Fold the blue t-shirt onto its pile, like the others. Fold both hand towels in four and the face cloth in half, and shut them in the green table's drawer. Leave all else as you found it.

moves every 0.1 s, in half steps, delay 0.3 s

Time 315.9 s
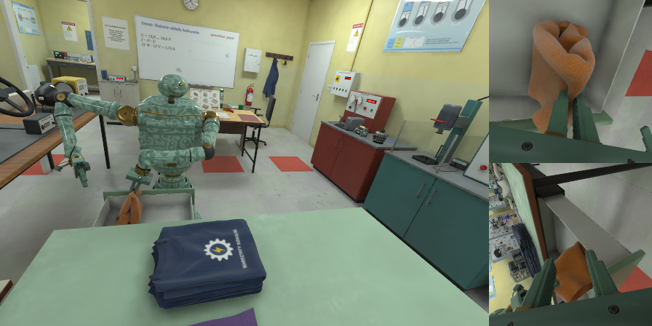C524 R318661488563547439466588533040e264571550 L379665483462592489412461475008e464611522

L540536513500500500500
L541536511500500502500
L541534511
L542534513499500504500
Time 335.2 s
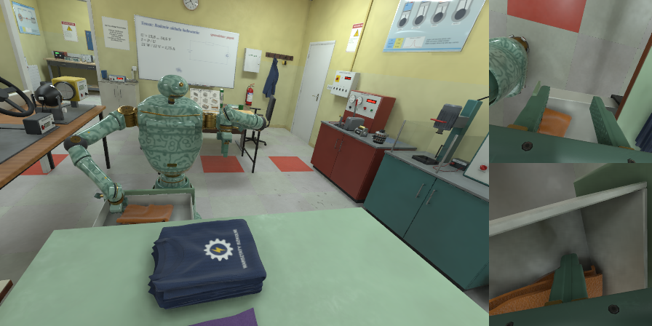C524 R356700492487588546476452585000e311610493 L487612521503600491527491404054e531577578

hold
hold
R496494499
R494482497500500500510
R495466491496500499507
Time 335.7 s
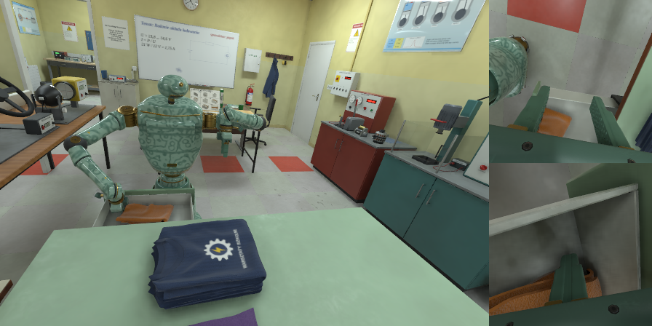C524 R356700494487587548476450583000e311610493 L487612521503600491527491404054e532577578

R496452485492500499509
R495448481488500498500
R496450477485500495511
R496450475483500495500
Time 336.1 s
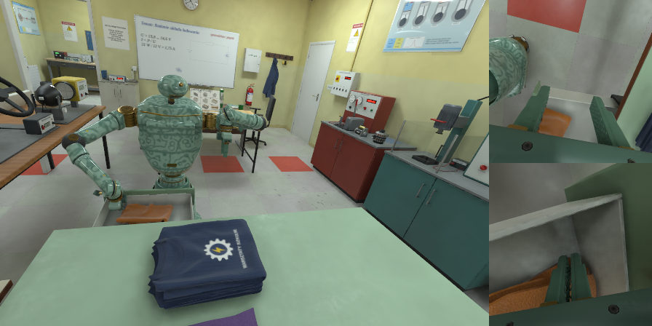C524 R355695493487588546476452584004e309608493 L487612521503600492527491404054e531577578

R496448477485500495509
R497448479485500495500
R499450482483498495508
R501450484482500497500
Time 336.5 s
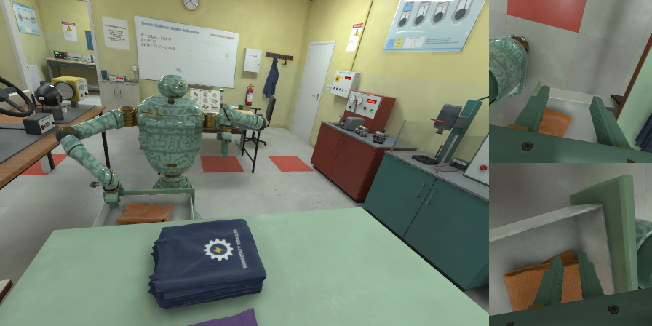C524 R355685488490593536475463589030e303601495 L487612521503600492527491404054e531577578

R502448488484500497508
R504448490485500495500
R508448491485500495508
R512448492483500495500
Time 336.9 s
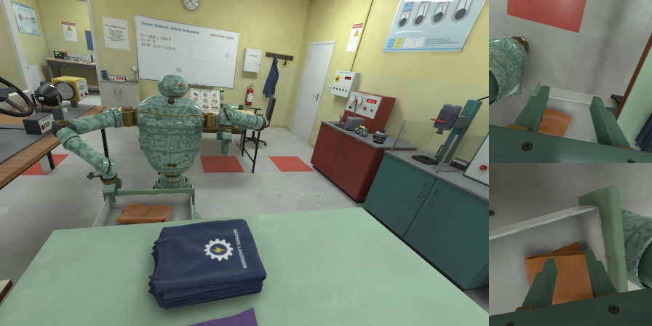C524 R355672483493597523474476594046e297593497 L487612521503600492527491404054e532577578

R514448492483500495508e491472507
R517448495485500495500
R519448495485500495504
R515458496486500498500
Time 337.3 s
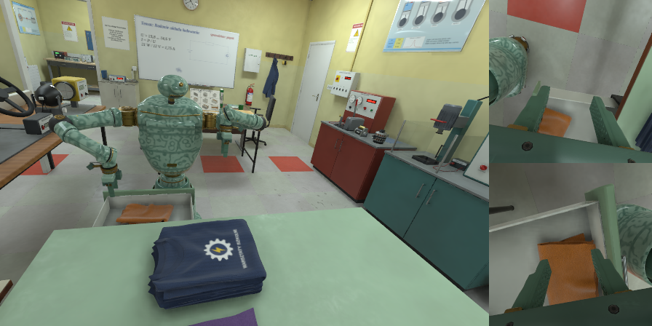C524 R356663482497599512473488595062e294590499 L487612521503600492527491404054e531577578

R511468498490500498500
R506484499
R502494500
hold
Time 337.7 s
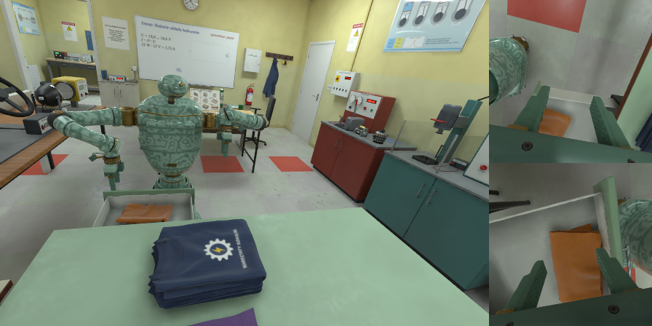C524 R360653480499600501473499596066e293585500 L487612521503600492527491404054e531577578

hold
R500494500500492500500
R502490498498484500495
R505482497498478500500
R505478495496470499495
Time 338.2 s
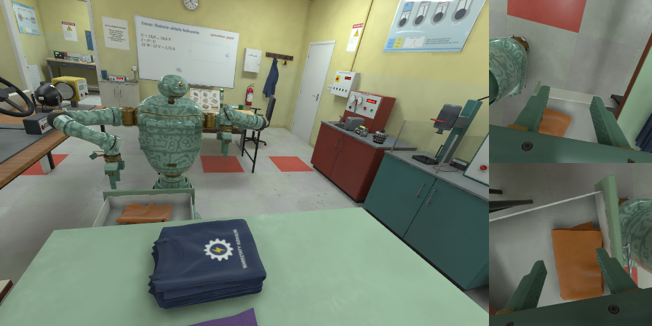C524 R361652480500600500473500596066e293584500 L487612521503600492527491404054e531577578

R505476495496466501500
R505476497496466501496
R505476497498466502500
R505476497498466502497
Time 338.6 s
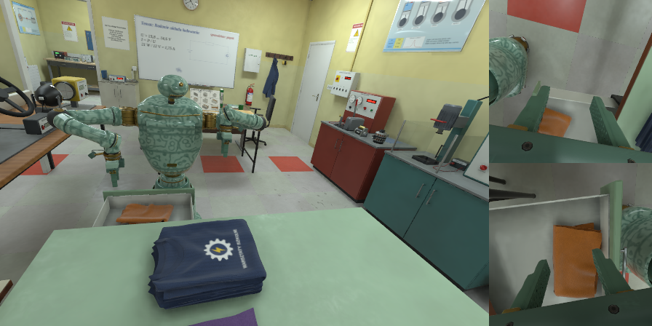C524 R361649479500600498458502591056e293582500 L487612521503600492527491404054e531577578

R505476495496468499500
R505476495496468499496
R505474495496466501500
R505476495496466501496
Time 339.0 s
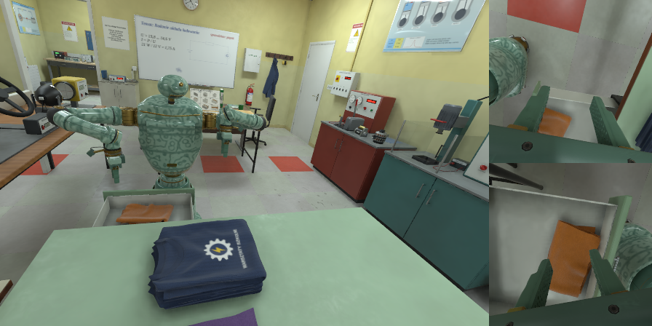C524 R362644478500600496436503577049e294579500 L487612521503600492527491404054e531577578

R505476495496466501500
R505476497498468500500e504478503
R503480496498474500500e499482504
R502486498498482500500
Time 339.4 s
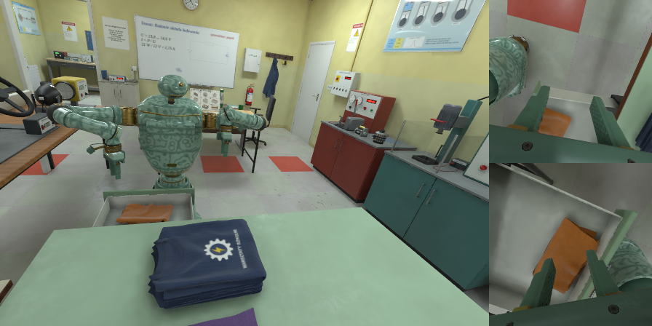C524 R363639477501600493419505559041e294576500 L487612521503600492527491404054e531577578

R500492500498490500500
R500496500500496500497
R500498500500500500497
hold
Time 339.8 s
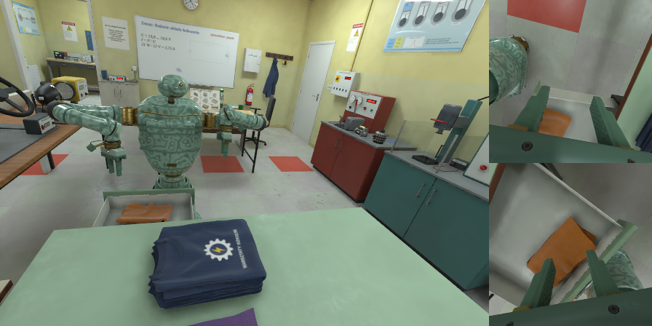C524 R364635476502600492409506542041e294573500 L487612521503600492527491404054e531577578

R500500502
hold
hold
hold
R500494500 L500494502
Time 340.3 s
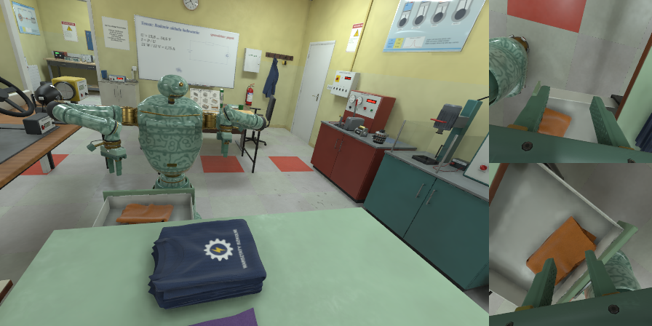C524 R364634476503600492409506541038e294573501 L487612521503600492527491404054e531577578

R500480502e500502502 L500480502e498492500
R500460502498500500500e499496506 L499462504e496480501
R499448504e501484508 L499448504498500500500e493466503
R499444504e503480507 L499444504e492462501
R500454500e503480507 L500454500e492466501
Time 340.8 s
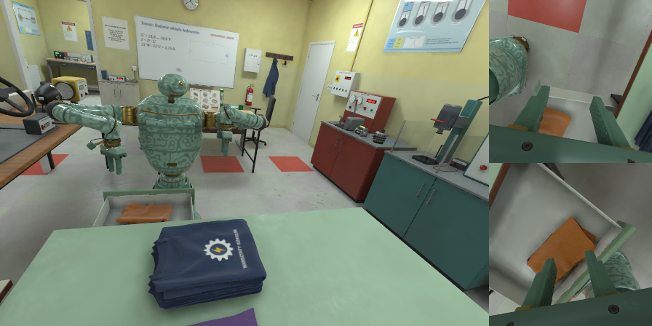C524 R364631476503600492409506541038e294573501 L487609521502600491527491404054e531576578

R500458498e505476507 L500458498e492464501
R500462502e505476507 L500462500502500500500e493464503
R500472502502500500500e505482507 L500472500e493470503
R500492500e504498503
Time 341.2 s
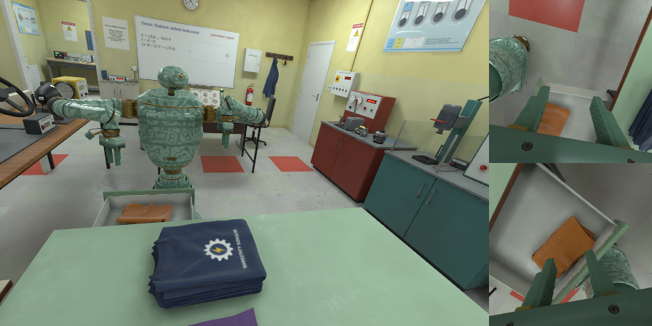C524 R364621476503600491409506541038e294569502 L487599522503600491527491404054e530569579

hold
R500502500
L500496500
R500496502
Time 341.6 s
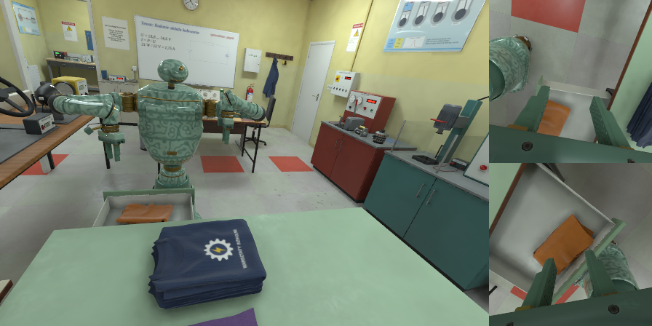C524 R364617476502600492409505541038e295566504 L487594521502600492527491404054e529563579

hold
B502505501
B505514501
B508524502
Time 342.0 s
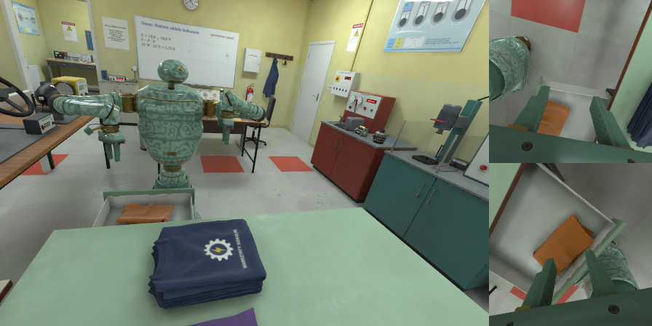C524 R364616476502600492409505541038e295566503 L487594521502600492527491404054e529563579

B512534503
B515542504
B517549505
B519555506
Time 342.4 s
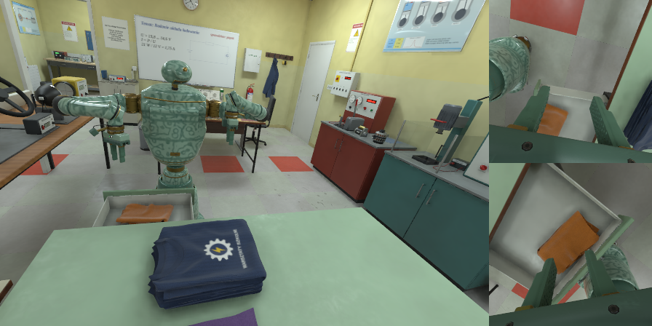C524 R372617476503600492409506540038e301566503 L495594521503600492528491404054e534563579

B521561506
B523564506
B523566506
B523566507
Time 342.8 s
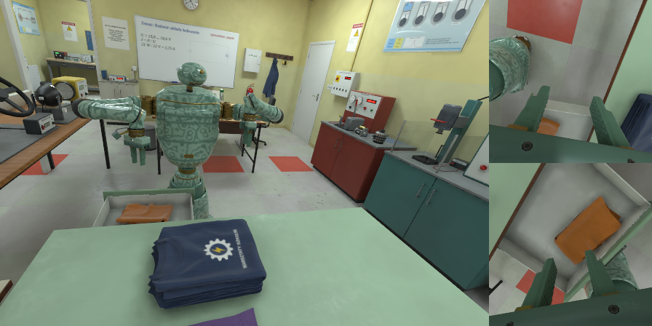C524 R397616474503600492408506539038e324566500 L519594522503600492529491405054e556563580

B523565507
B522562506
B520558506
B518553505
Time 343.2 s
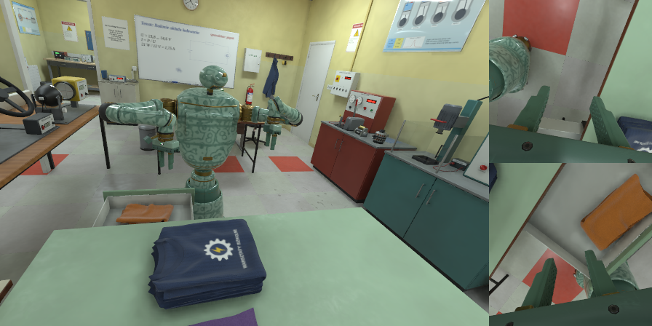C524 R429616473503600492407505537038e355566498 L550594523503600492531491405054e586563582

B516546504
B513537504
B510528503
B507519502
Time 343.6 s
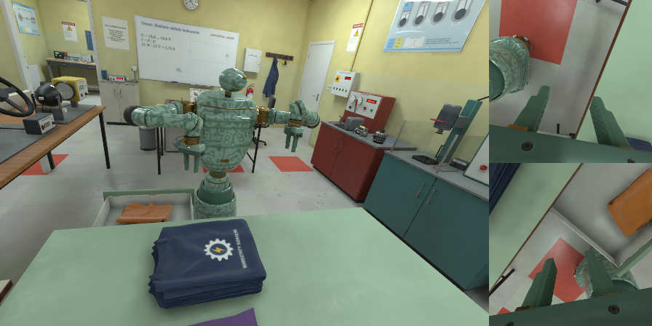C524 R457616472503600492407505536038e383566496 L576594524503600492533491406054e612563584

B504509501
hold
B502500500
B504499500
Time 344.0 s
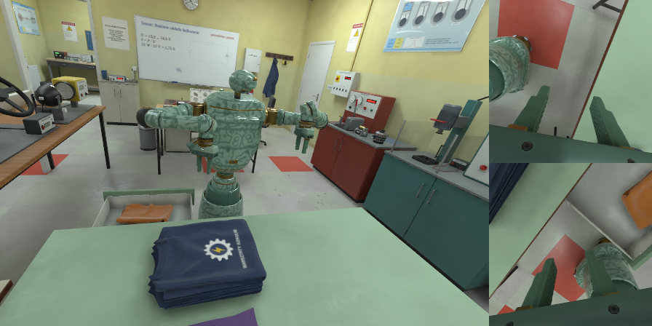C524 R469616472503600492406505535038e397566495 L589594525503600492533491406054e626563585

B506499501
B508499501
B510499501
B512498502
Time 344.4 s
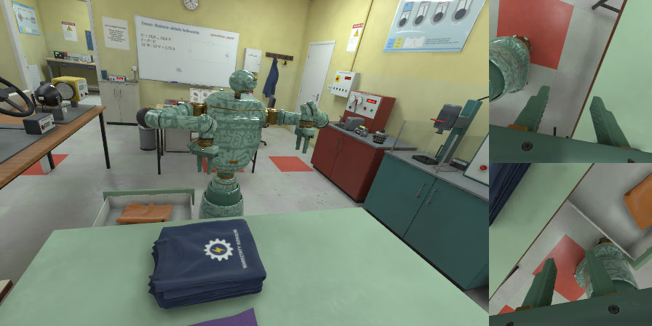C524 R469616471503600492406505535038e398566494 L589594524503600492533491406054e627563584

B514498502
B516498502
B518498502
B519498502
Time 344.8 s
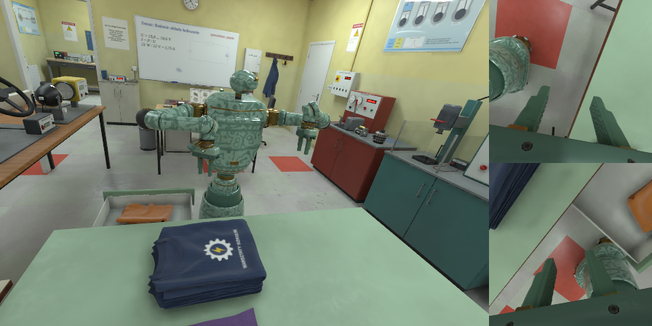C524 R471616466503600492406505534038e400566490 L590594520503600492534491406054e628563581

B520498502
B522498503
B523498503
B524498503
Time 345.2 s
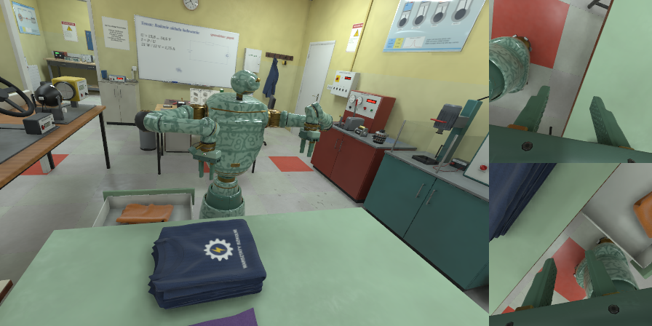C524 R474616459503600492406505534038e402566482 L592594513503600492534491406054e629563574

B525497503
B526497503
B527497503
B528497504
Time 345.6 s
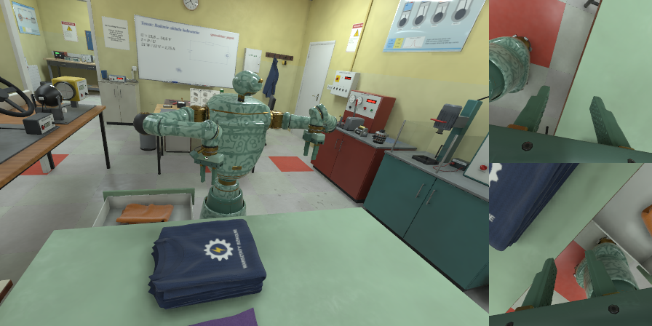C524 R477616449503600492406505533038e406566472 L596594504503600492535491407054e632563566

B528497504
B529497503
B529497503
B529497504
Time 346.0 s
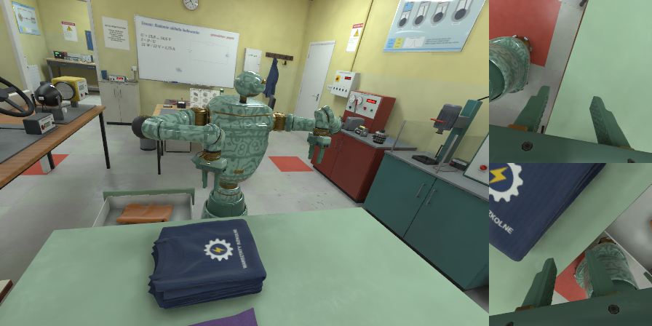C524 R482616438503600492405505532038e410566460 L599594494503600492536491407054e635563557

B528497504
B528497503
B528497503
B528497504
